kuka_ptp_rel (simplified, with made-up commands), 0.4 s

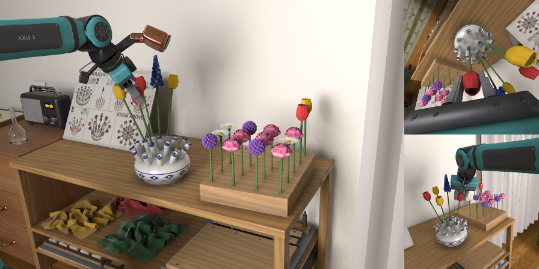R joints -71 -24 118 -7 56 33, 234 427 286, 26 45 -85, -67 72 17, 34. Base. Camera 740 -611 570, -28 90 -34, 96 28 -6

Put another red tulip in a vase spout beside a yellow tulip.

PTP_REL {A1 0.06, A2 -0.04, A3 -0.09, A4 0.07, A5 -0.06, A6 -0.07}
GRIP(0.0)
